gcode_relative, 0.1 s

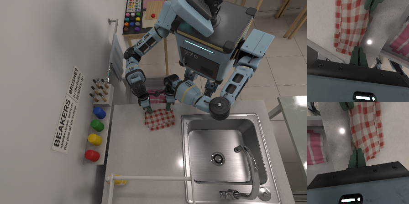R 489 -100 942, 15 40 -90, 65 64 40, 3. L 409 -17 947, 42 13 -90, -65 -65 -40, 3. Base. Camera 770 278 1975, -30 -35 -89, -60 79 -11

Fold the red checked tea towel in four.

T1 G91 G1 X-0.3 Y-1.0 Z-0.9 A0.2 B-0.3 C0.0 S3.2
T2 G91 G1 X-1.0 Y-0.4 Z-2.1 A0.1 B-0.1 C0.0 S3.8
